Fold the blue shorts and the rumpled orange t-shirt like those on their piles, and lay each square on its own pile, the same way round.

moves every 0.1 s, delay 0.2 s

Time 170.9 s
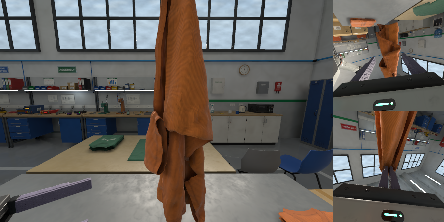C507 R510421325449483584414500448005e590493271 L463550301585504552448500586099e368555202 E500508

hold
E500509
E500531
E500557
E500572
E500564
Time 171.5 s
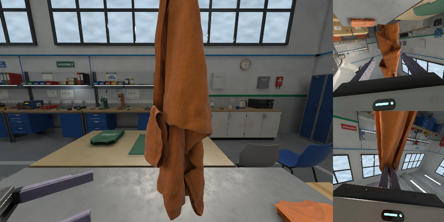C511 R510419325449483584414500448005e590491271 L463548302586504552448500586099e368553202 E500512

hold
hold
hold
hold
hold
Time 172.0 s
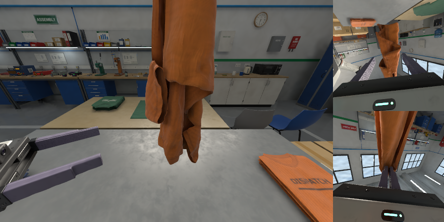C526 R510414327449483584414500448005e589486273 L463543303585504552448500586099e368548203 E500527

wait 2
R500501498501498500500 L499501501500502499500
R501502497501496500500 L499502502500505499497
R502504497500494500500 L499503504500508500500
R502506496499493500500 L498504506500510501500
R502506494500492500500 L498504506500511500500
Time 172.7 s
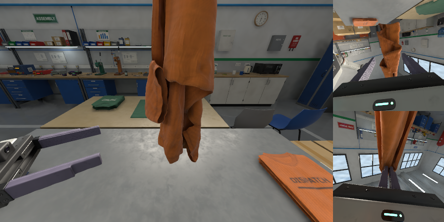C526 R511414326446482582417500445005e591487273 L463543303588503547453500588099e368548205 E500527

R501505494500492500500 L498504506500511500497
R502505494500492500500 L498505506500511500500
R502506494500492500500 L497504506500511500500
R502505494500492500500 L497504506500511500500
R502505495500492500500 L498505505500511500495
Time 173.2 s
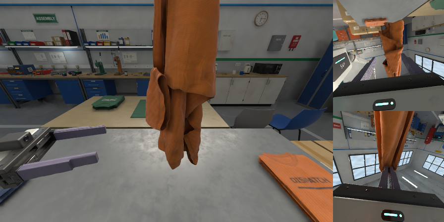C526 R512418323434483573426500433005e596492276 L461546307596503527473500596093e365544219 E500527

R501505494501491500500 L498505505500511500500
R502506494501491500500 L498505506500511500500
R502506494500492500500 L498505506500511500500
R502505494500492500500 L498504506500511500496
R501505494500492500500 L498504506500511500500e508490531
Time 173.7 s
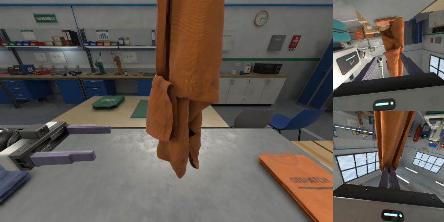C526 R513421320423482562437500422005e600498278 L460548310600503506494500600088e365539235 E500527

R502505495500492500500 L498504506500511500500e510488532
R502505494500492500500 L498504506501511500500e511492531
R502506494500492500500 L498505505501511500497
R502505494500492500500 L498505505500511500500
R502505495500492500500 L498504506500511500500
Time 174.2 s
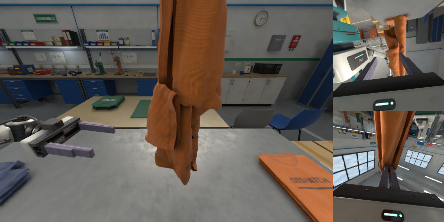C526 R514424317416483551448500414005e602504281 L459551313599503486514500599084e370534252 E500527

R501504496500494500500 L499503505500509500500
R500503496501496500500 L499503503500506500500
R500501497501497500500
R500500499500499500500
hold
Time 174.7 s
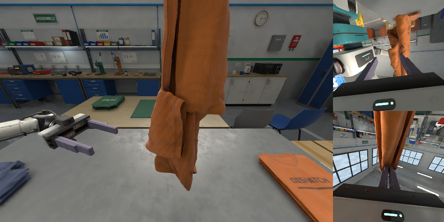C526 R515427314410482540460501409005e602508284 L458553316595503468532500595081e377533265 E500527

hold
hold
hold
hold
hold
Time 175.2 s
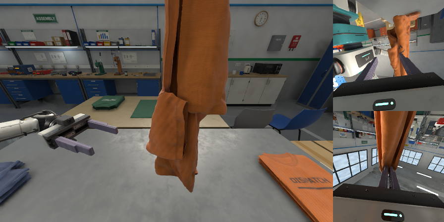C526 R515427314410483539460500408005e602509284 L458553316595503468532500595081e377533266 E500527

hold
hold
hold
hold
hold
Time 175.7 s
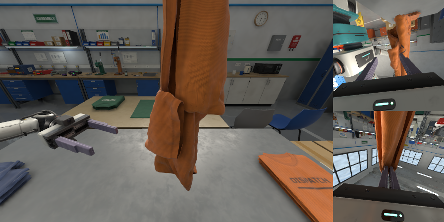C526 R515427314410483540460500408005e602509284 L458553316595503468532500595081e377533266 E500527

hold
hold
hold
hold
hold
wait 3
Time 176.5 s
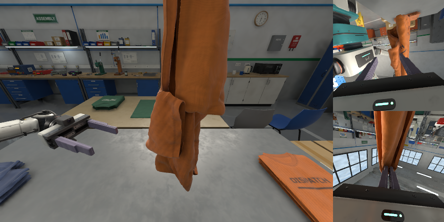C526 R515427314410483540460500408005e602509284 L458553316595503468532500595081e377533266 E500527

hold
hold
hold
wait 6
L503501503500502500495
L507502507500503500488
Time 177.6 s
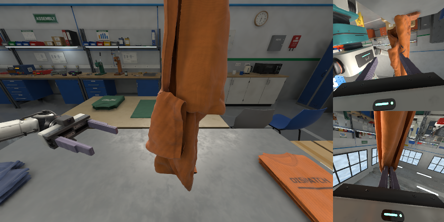C526 R515427314410483540460500408005e602509284 L458553316595503468532500595081e377533266 E500527

L511503510500504501500
L514504512500505501480
L516504511499506500500
L518504509499506500494e522500523
L520504506500505500500
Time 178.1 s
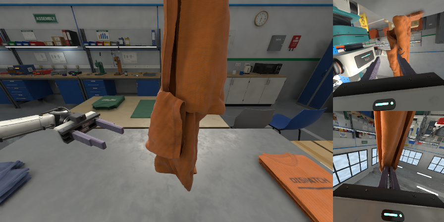C526 R515427314410483540460500408005e602509284 L462554320593504462538500593063e383534274 E500527

L521503502501504500495
L521503500500503500500
L520503500500503500500
L517502499500502500500
L512501499500501500500
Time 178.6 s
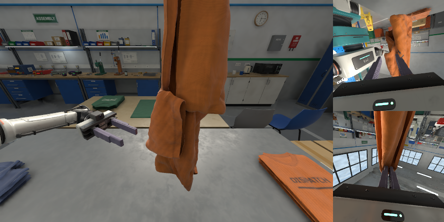C526 R515426314410483540460500408005e602508284 L473556322589504454546500589052e393534284 E500527

L506500499
hold
hold
hold
L500500500
hold
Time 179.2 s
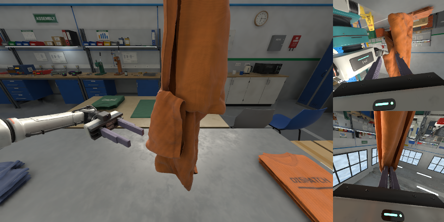C526 R515426314410483540460500408005e602508284 L479556322587504452548500588052e396535286 E500527

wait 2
L503500499
L507501497500500500497
L511501495
L513501494e501497501
L514501494e501495500
L515501493
L515502493
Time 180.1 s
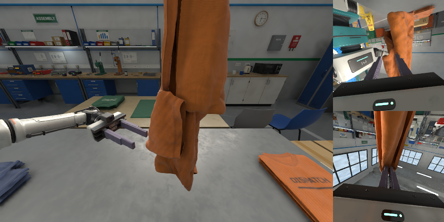C526 R515426314410483540460500408005e602508284 L483557320587503452548500588049e396535286 E500527

L514502494
L512501495
L508501496
L504501498
hold
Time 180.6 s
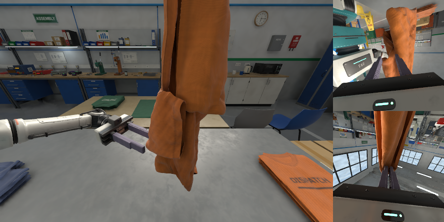C526 R515427314410483540460500408005e602508284 L491558317587503452548500587049e397534286 E500527

L500500500500500500497
L500500500500500500496
L500500500500500500509
hold
hold
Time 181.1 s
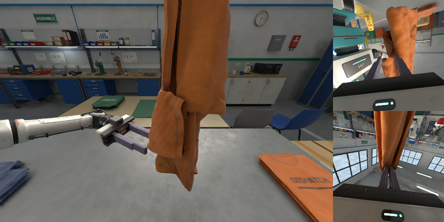C526 R515426314410483540460500408005e602508284 L492558316588504452548500588047e397534286 E500527

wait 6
L500500500500500500490
L500500500500500500490
L500500500500500500490
hold
L500500500500500500462
hold
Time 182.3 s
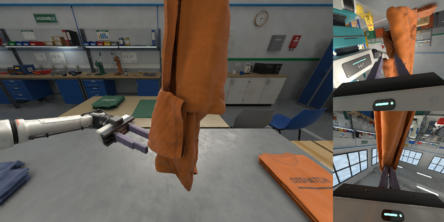C526 R515426314410483540460500408005e602508284 L492558316588504452548500588038e397534286 E500527

hold
hold
hold
hold
hold
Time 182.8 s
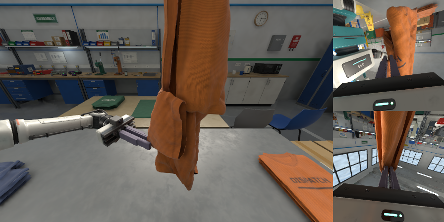C526 R515426314410483540460500408005e602508284 L492558316588503452548500588010e397534286 E500527

hold
hold
hold
hold
hold
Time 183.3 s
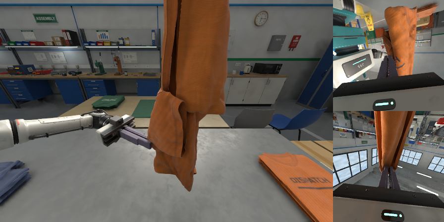C526 R515426314410483540460500408005e602508284 L492558316587503452548500588003e397534287 E500527

hold
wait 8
R505500501500501500500 L495497501502498501500
R511501503499502499500 L488494501505496502500
R518501505498504498500 L482490502507494504500
R522502507498505498500 L478487503508493505500e480484480
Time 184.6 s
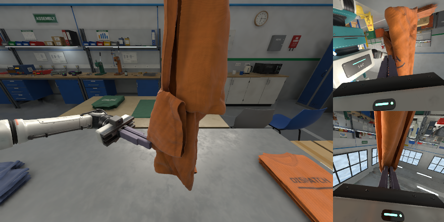C526 R516427314410483540459500409005e602509283 L491557316588504453547500588003e396534286 E500527

R523504508497506498500 L477486503509493505500e480483477
R523505508497506497500 L478486503510493505500e481485476
R522505507497506497500 L478485503509493505500e483488477
R521505507497506497500 L479483503509493504500e484491477
R521506508497506497500 L480483504509493504500e486491477
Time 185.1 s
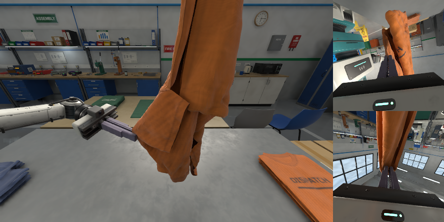C526 R527428318414489549451498413005e607508279 L479551318592519466536489593003e385526274 E500527

R520506507498505497500 L480482504509493505500
R520507506498506498500 L481482505509493505500
R519509506497506498500 L482481504509493505500
R518510506497506497500 L482480505510493505500
R517511506497506497500 L482478505510493505500
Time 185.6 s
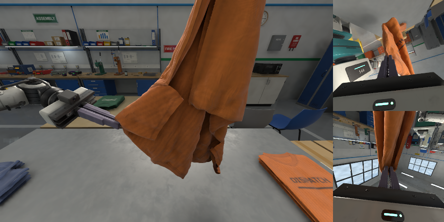C526 R538432322419496559441496419005e611507275 L468541320593532484525475594003e377521261 E500527

R517512506498505497500 L483477505509493504500
R517512505498505497500 L484477505509492504500
R516512506497506497500 L484477506509492505500
R515513505497506497500 L485477505509493505500e497493487
R514513505497506497500 L486477505509493505500e498492488
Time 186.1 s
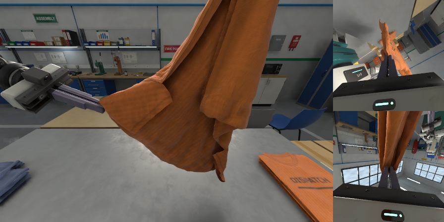C526 R548438325426503567433496426005e615509272 L458529323591541504514460591003e373519251 E500527

R514514506497506497500 L486476505510492505500
R513514506498505498500 L486476506510492505500
R514514506498505498500 L487475505509493504500
R513515506497506497500 L488474505509493504500
R512515506497506497500 L488474505509493505500
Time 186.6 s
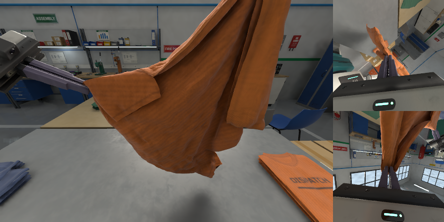C526 R556446328434511574425496434005e620511269 L450516326584548525506445583003e372516245 E500527

R510515506497506497500 L489474505509492505500
R510516506497506497500 L491474505510492505500
R508516505497506497500 L493474505510493505500
R506516505498505497500 L494473505509493505500
R506517506497505498500 L494472506509492504500e503493500
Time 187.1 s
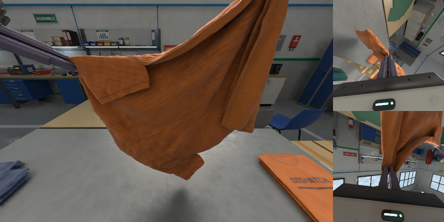C526 R563455332443518580418496443005e622513266 L444502329575549545501432573003e372513242 E500527

R506517506497506498500 L495472506510492504500e503495502
R505517506497506497500 L495472506510493505500e504494503
R504518505497506497500 L496472505510493505500e505491505
R504518505498506497500 L497472505510492504500
R503518505498505497500 L497473505509492504500
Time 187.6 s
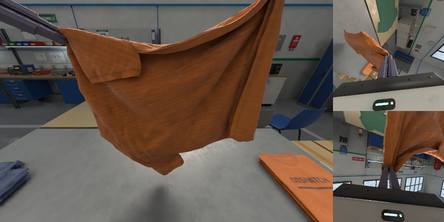C526 R566464335453525585412498452005e624516265 L441486332563546563499420560003e374508242 E500527

R502515505498504498500 L498477504507494504500e506492505
R501510503498503499500 L499483503506496503500
R501505502 L499492502
R500501500 L500497500
hold
